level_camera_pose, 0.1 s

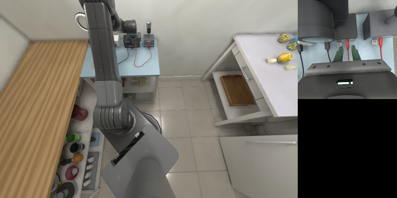R -123 636 812, -2 88 47, 100 0 4, 26. Base. Camera 720, 0 93 38, 100 0 0
R469659453498588547600500504026 B500500500

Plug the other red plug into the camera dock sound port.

R470650446498588547600500504066
